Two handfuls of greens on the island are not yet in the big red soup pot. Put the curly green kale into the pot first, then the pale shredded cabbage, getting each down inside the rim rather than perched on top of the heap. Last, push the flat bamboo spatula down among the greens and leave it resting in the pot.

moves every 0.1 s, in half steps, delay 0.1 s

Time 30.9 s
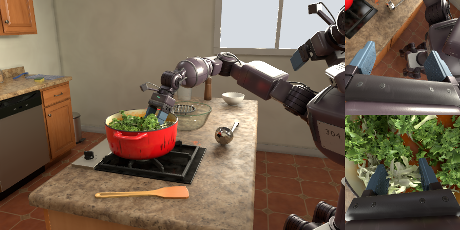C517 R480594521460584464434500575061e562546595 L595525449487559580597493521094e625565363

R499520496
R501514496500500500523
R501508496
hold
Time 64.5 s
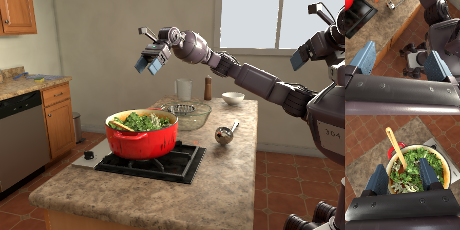C517 R474540515449564443426500567060e559546590 L595525449487559580598493521094e625565363

hold
hold
hold
hold
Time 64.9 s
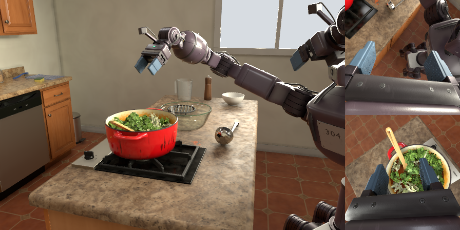C517 R474540515449564443426500567060e559546590 L595525449487559580598493521094e625565363

hold
hold
hold
hold
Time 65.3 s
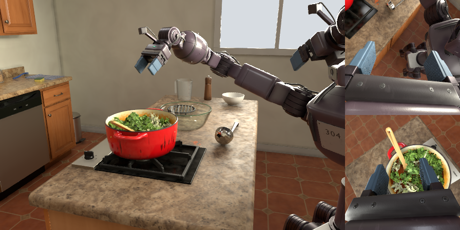C517 R474540515449564443426500567060e559546590 L595525449487559580598493521094e625565363

hold
hold
hold
hold
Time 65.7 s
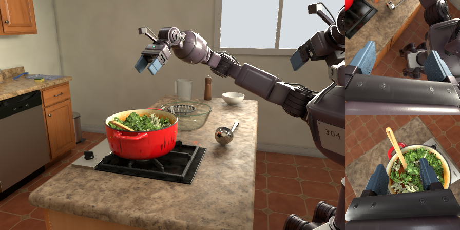C517 R474540515449564443426500567060e559546590 L595525449487559580598493521094e625565363

hold
hold
hold
hold
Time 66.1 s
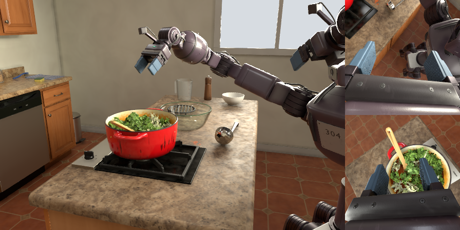C517 R474540515449564443426500567060e559546590 L595525449487559580598493521094e625565363

hold
hold
hold
hold
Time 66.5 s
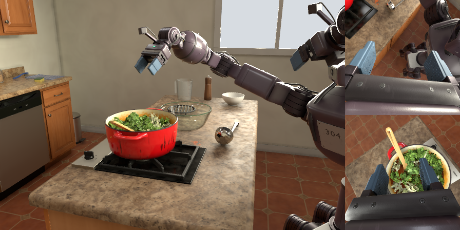C517 R474540515449564443426500567060e559546590 L595525449487559580598493521094e625565363

hold
hold
hold
hold
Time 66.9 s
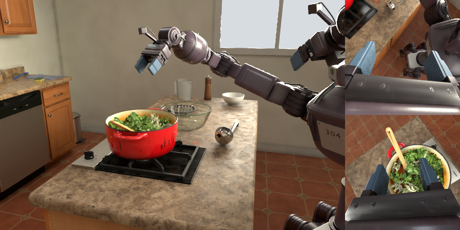C517 R474540515449564443426500567060e559546590 L595525449487559580598493521094e625565363

hold
hold
hold
hold
